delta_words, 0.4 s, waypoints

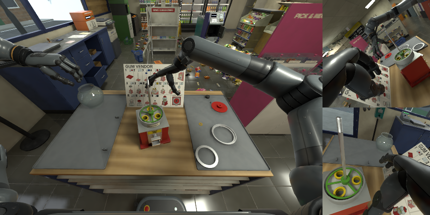R 4 323 422, -11 94 -33, -91 4 42, 96, tips 17 -33 109, 31 126 110, 6 127 111, -20 127 107. L -362 244 391, 40 91 8, -89 41 -19, 23, tips 17 -27 124, 25 -66 124, 6 -67 124, -13 -40 66. Base. Head 0 46. Camera 581, 0 72 70, 100 0 0

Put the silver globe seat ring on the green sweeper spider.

R right 127 down 71 tipnear 7 cw 2 tipleft 8t500499500i500500500m500500500r500500500 L right 1 open 1i500500500r500500500
